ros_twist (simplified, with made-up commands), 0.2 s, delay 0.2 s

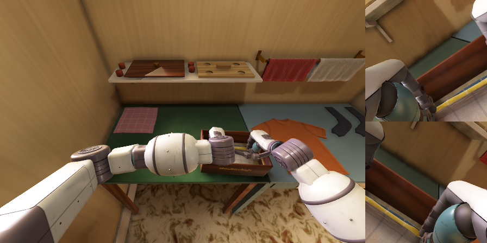R 584 -341 84, 19 -1 -98, 98 -5 19, 0, tips 17 48 154, 26 62 154, 6 63 154. L 599 -162 84, 18 0 -98, -98 7 -18, 0, tips 22 -50 154, 33 -63 155, 6 -60 154. Base. Head 0 46. Camera 188 0 682, 70 0 -72, 0 -100 0

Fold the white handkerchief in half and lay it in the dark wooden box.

right_twist: {linear: {x: 0.008, y: 0.002, z: -0.009}, angular: {x: 0.03, y: -0.04, z: 0.00}}
right_gripper: {position: 0.000}
right_thumb: {thumb_x: 0.000, thumb_y: 0.000, thumb_z: 0.000}
right_index: {index_x: 0.000, index_y: 0.000, index_z: 0.000}
right_middle: {middle_x: 0.000, middle_y: 0.000, middle_z: 0.000}
left_twist: {linear: {x: 0.003, y: 0.000, z: -0.008}, angular: {x: 0.01, y: -0.03, z: 0.00}}
left_gripper: {position: 0.000}
left_thumb: {thumb_x: 0.000, thumb_y: 0.000, thumb_z: 0.000}
left_index: {index_x: 0.000, index_y: 0.000, index_z: 0.000}
left_middle: {middle_x: 0.000, middle_y: 0.000, middle_z: 0.000}
cmd_vel: {linear: {x: 0.000, y: 0.000}, angular: {z: 0.00}}
head: {pan: 0.00, tilt: 0.00}
